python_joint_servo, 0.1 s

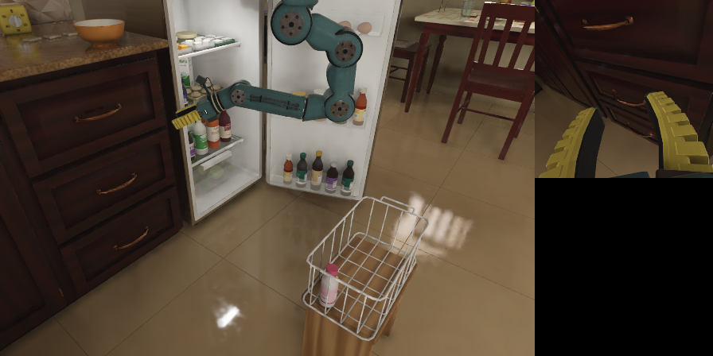R joints -6 -66 51 115 10 -34 -11, 359 -1 678, 90 19 -40, 21 -98 0, 51. Torso joints 112. Base. Camera -95 993 1133, 13 -83 -54, -99 -16 1
arm.servo_j([-0.097, -1.157, 0.898, 2.002, 0.182, -0.593, -0.197])
arm.gripper.move(0.051)
torso.move(0.112)
base.move(0.000, 0.000, 0.000)

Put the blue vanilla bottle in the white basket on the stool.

arm.servo_j([0.222, -1.077, 0.900, 2.001, 0.445, -0.735, -0.474])
